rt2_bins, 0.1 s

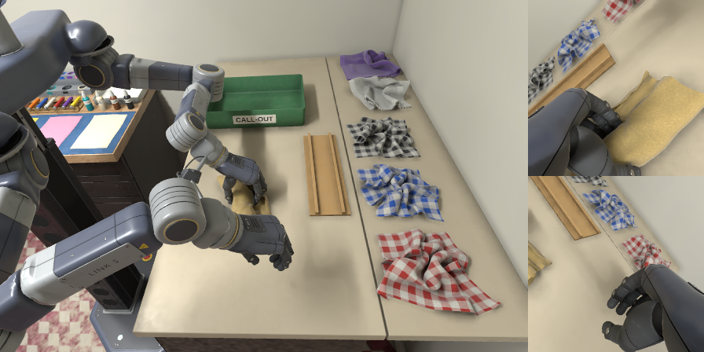R 551 -303 108, 0 0 -100, 91 42 0, 17, tips 15 31 124, 21 63 125, 4 62 126, -13 63 122, -28 64 109. L 495 -77 15, 1 1 -100, -100 2 -1, 45, tips 19 -4 124, 21 -65 126, 4 -65 126, -13 -62 122, -28 -58 109. Base. Camera 602 -637 641, -7 71 -70, 100 4 -7

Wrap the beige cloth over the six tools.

0 128 128 128 128 128 128 210 128 128 128 128 128 128 128 128 128 128 128 128 128 128 128 128 128 128 128 128 128 247 128 128 128 128 128 128 128 128 128 128 128 128 128 128 128 128 128 128
